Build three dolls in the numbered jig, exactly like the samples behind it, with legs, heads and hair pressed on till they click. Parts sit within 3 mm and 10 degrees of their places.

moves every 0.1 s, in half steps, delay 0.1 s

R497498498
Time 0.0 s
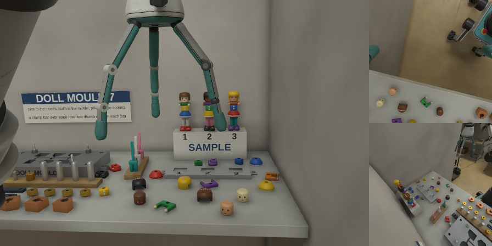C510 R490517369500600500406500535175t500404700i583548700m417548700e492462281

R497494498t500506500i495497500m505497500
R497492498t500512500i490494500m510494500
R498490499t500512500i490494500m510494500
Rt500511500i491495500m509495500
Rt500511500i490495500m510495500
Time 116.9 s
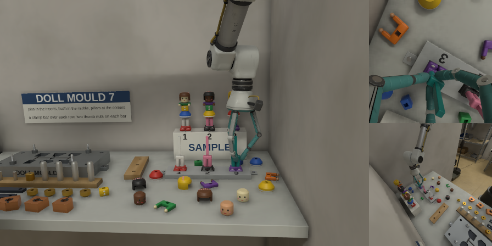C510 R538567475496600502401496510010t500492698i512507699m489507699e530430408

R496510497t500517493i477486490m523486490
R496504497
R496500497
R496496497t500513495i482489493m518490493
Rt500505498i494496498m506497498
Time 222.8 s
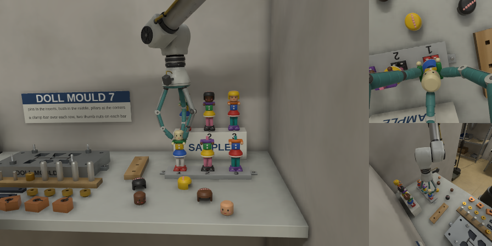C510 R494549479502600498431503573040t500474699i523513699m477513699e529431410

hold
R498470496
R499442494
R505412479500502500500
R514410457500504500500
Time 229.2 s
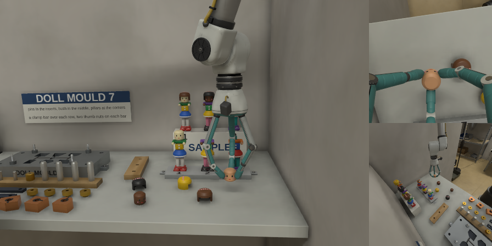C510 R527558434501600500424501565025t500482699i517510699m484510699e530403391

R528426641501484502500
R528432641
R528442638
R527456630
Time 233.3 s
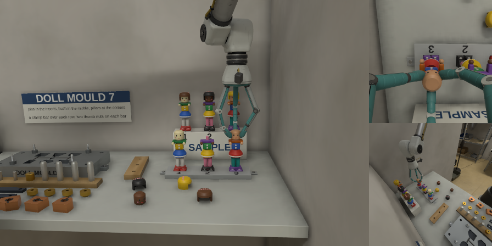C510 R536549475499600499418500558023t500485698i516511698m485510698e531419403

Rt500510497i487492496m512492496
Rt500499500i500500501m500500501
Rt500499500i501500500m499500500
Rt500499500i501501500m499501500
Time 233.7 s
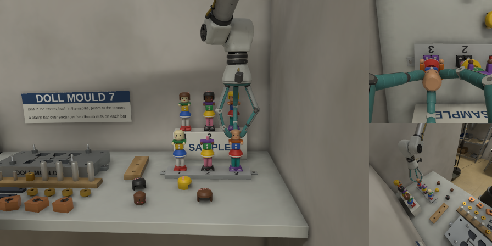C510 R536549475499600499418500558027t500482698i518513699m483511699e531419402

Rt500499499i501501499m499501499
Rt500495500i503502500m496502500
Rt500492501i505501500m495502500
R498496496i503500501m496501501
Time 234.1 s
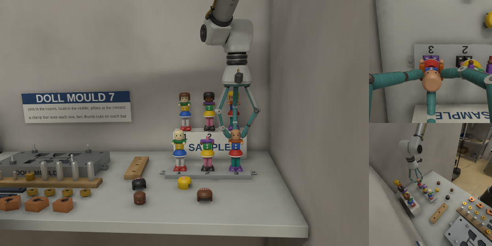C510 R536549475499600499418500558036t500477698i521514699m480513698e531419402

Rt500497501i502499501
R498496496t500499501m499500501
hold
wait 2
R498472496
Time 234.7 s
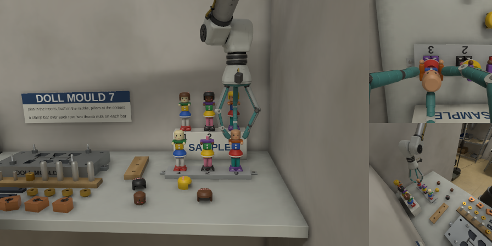C510 R536549475499600499418500558040t500473700i523513700m477514700e531419402

R495444496
R486412489500494500500
R468404478500486500500
R434438455500474500500
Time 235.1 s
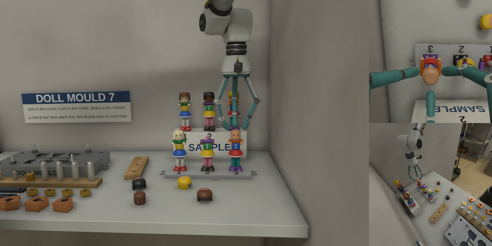C510 R535540474499600499417500556040t500473700i523513700m477514700e531414400

R403486433500464500500e498462470
R379530418500458500500
R374550412501458502500
R373558410501460502500
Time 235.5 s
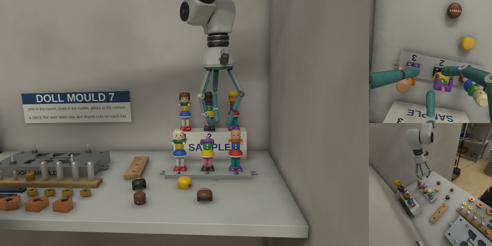C510 R520538464500600499408501539040t500473700i523513700m477513700e531406394

R373562410501464502500
R372564413500474500500
R372566413500484500500
R376568416501492502500
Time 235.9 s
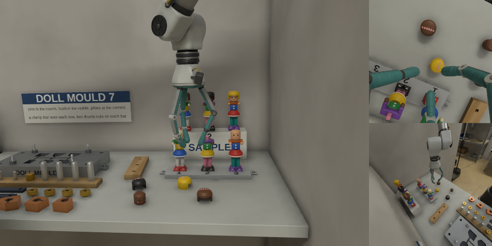C510 R499549450500600499402501520040t500473700i523513700m477513700e531407396

R377570415501496502500
R383570421
R392568425
R414558443
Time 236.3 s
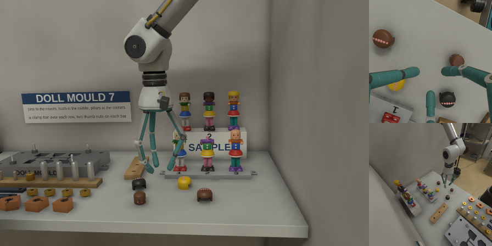C510 R479561436500600500402500518040t500473700i523513700m477513700e531420401

R438546458
R465528475
hold
hold
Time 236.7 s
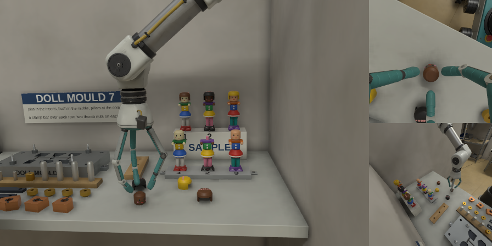C510 R469568429500600500402500518040t500473700i523513700m477513700e530433405

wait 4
R498500501
hold
R498500501
hold
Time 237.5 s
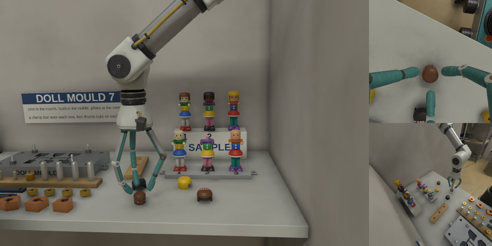C510 R469569429500600500402500518040t500473700i523513700m477513700e530433405

hold
R499508498
R499518498
R499528498
R497530499
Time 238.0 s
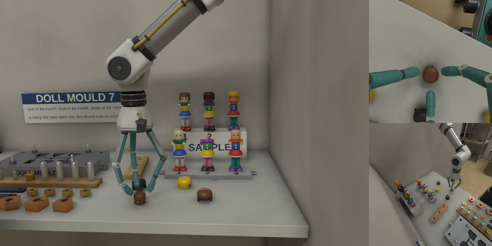C510 R469571429500600500402500518040t500473700i523513700m477513700e530435406

R497526499
R497520499
hold
hold
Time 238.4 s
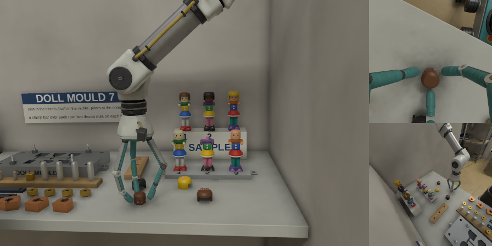C510 R469575430500600500402500518040t500473700i523513700m477513700e529439406

hold
Rt500503500i497498500m503498500
Rt500505500i495497500m504497500
Rt500505500i495497500m504497500
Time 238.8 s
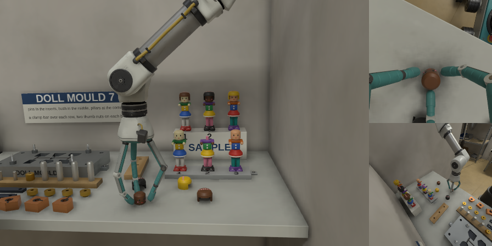C510 R469575430500600500402500518034t500476700i520512700m480512700e529439406

Rt500505500i495497500m505497500
Rt500505500i495497500m505497500
Rt500501500i499499500m505497500
Rt500504499i494497498m505497498
Rt500507497i490494496m509495496
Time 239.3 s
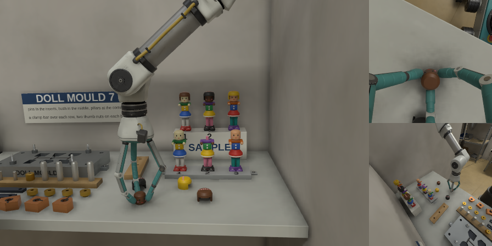C510 R469575430500600500402500518027t500480700i517510700m483510700e529439406

hold
hold
hold
R505478506499510498500
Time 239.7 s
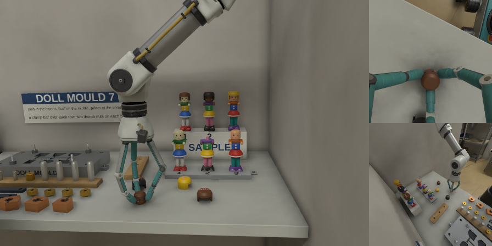C510 R469575430500600500402500518025t500481699i516509700m483510699e529439406

R517458516499520498500
R540432542502540499500
R562420565502554499500
R582414584500564500500
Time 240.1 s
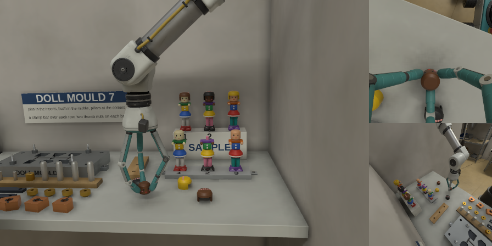C510 R473569434500600500405500531025t500481699i516509700m483510699e530434405

R590414596500566500500
R595416602500560500500e504434469
R598420603500550500500
R600426606500532500500
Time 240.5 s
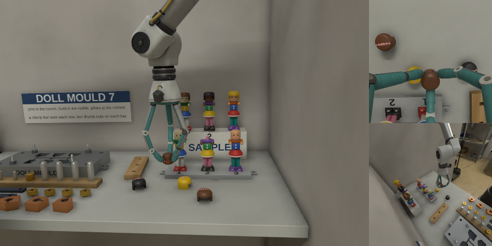C510 R489555450500600500423500563025t500481699i516509700m483510699e531419401

R601432605
R599442604
R592454599
R573480577
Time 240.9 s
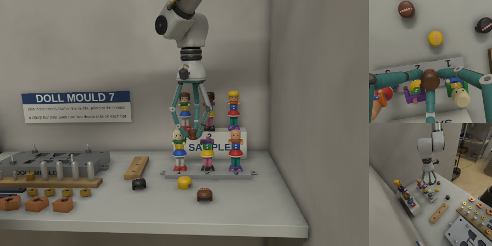C510 R506544468500600499429500571025t500481699i516509700m483510699e532415399

R551500555
R528510528
hold
hold
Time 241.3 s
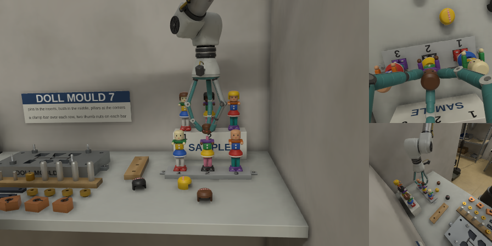C510 R515544478499600499429500571025t500481699i516509700m483510699e531419402

R498498496
hold
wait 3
R497496495
hold
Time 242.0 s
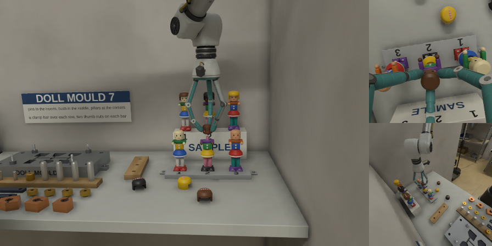C510 R515544478500600499429500571025t500481699i516509700m483510699e531420402

hold
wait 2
R496502497501500502500
R495508498499500503500
R495512498t500506499m508494497
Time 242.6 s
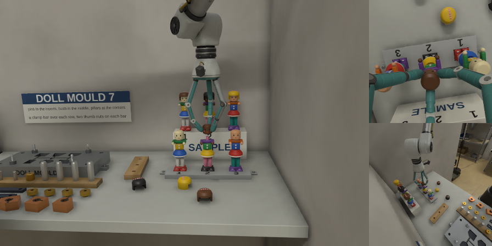C510 R515544477499600500429500571025t500481699i516509700m483510699e531420402

R497514499
R499514498
R498514496
hold
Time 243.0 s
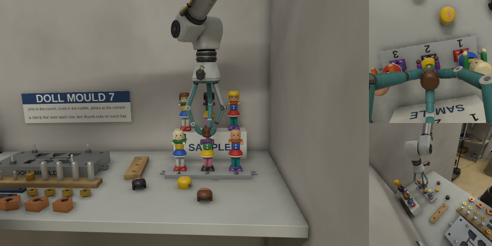C510 R514547478499600499429500571026t500480699i516509699m483509699e531422403

hold
hold
hold
R499500498t500516495i481488492m520489492
R499502498t500529489i465479483m535480483
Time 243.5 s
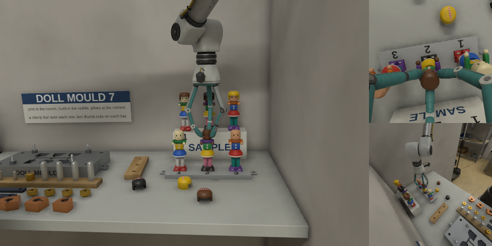C510 R514548477499600499429500571025t500481699i516509699m483509699e531422404

R499506498t500538483i454473473m546474473
R496510497i454473472m546473473
R496516497m546472473
R496520497i454472473
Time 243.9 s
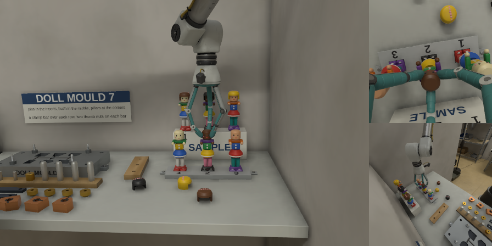C510 R514549478499600499429500571023t500483698i515509699m484510699e531422404

R496522497i455472473
R498524496
hold
R498522496
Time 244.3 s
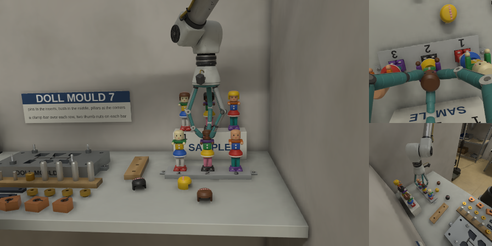C510 R514549478499600500429500571022t500482698i515509698m485509698e531423404

R498516496
R498508496
R498502496
R496498497t500528489i464479482m536479482
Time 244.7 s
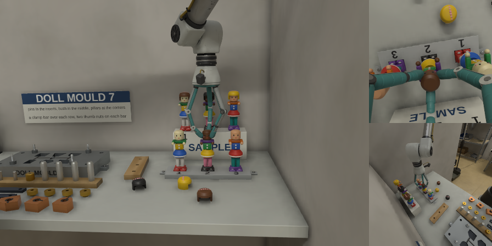C510 R515549478499600500429500571023t500482698i515509698m484509698e531423404

R496498497t500510497i487493496m513492496
Rt500499500i501500500m500500501
Rt500499500i501500500m499500500
Rt500499500i501500500m499501500
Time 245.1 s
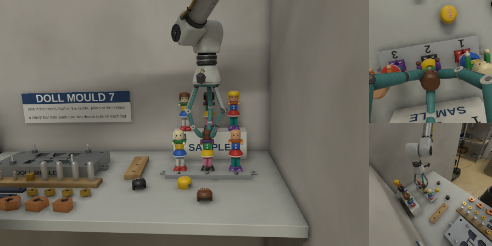C510 R515549478499600499429500571026t500480698i517510699m483510699e531422404

Rt500498500i501501500m499501500
Rt500497500i503502500m497501500
Rt500497500
Ri503502500m497501500
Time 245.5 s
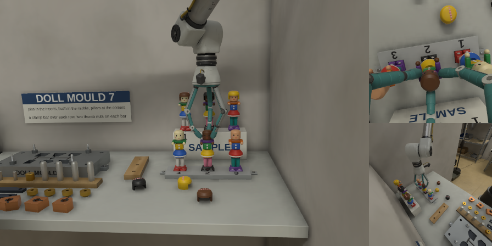C510 R514549478499600499429500571033t500477698i520512699m480512699e531423404

Rt500498501i503501500m498501500
Rt500498501m498501500
Rt500498501i502501500
Rm499501500
hold
Rt500499500
hold
